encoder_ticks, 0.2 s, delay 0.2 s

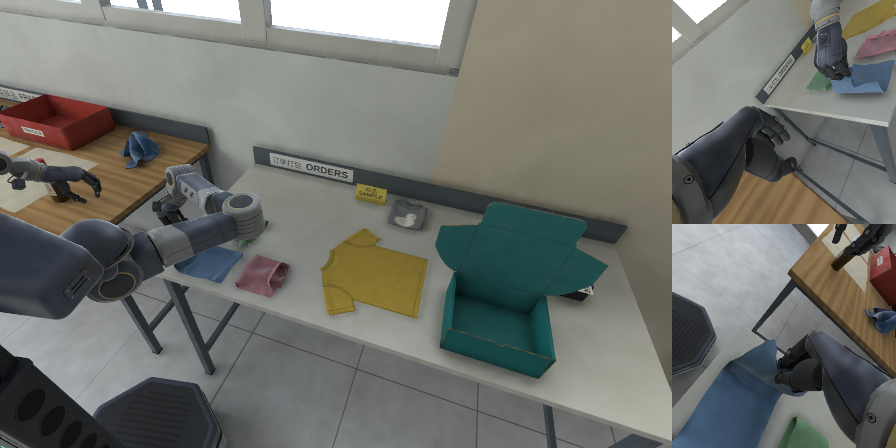R joints 41 90 -94 94 102 -63 -31, 460 -101 120, -3 -19 -98, 17 97 -20, 0, tips 13 39 126, 23 51 126, 3 51 127, -13 47 122, -28 49 109. L joints 70 71 -71 108 90 -64 -16, 479 188 211, 15 -18 -97, -65 72 -24, 28, tips 15 -25 124, 21 -68 125, 4 -68 126, -12 -69 122, -28 -70 109. Torso joints 549. Base. Camera -322 -711 923, 75 7 -66, 13 -99 4
2517,3069,974,3115,3208,1333,1695,0,13,39,126,23,51,126,3,51,127,-13,47,122,-28,49,109,2840,2854,1237,3275,3075,1322,1865,28,15,-25,124,21,-68,125,4,-68,126,-12,-69,122,-28,-70,109,549,0,0,2048

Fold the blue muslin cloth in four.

2637,2998,1011,3143,3249,1348,1579,0,16,55,121,21,42,122,4,46,124,-13,48,122,-28,50,109,2840,2855,1238,3275,3075,1322,1865,28,15,-25,124,21,-68,125,4,-68,125,-13,-69,122,-28,-70,109,548,0,0,2048
